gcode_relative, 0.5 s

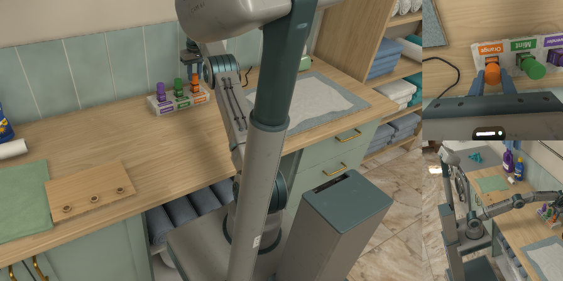R 741 -186 108, 0 0 -100, 4 100 0, 30. Base. Camera -323 397 778, 64 -41 -64, -51 -86 4

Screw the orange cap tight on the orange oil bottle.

G91 G1 X-0.1 Y0.4 Z0.1 A-0.3 B-0.3 C6.0 S40.9
M100 (base) 0.0 0.0 -0.1
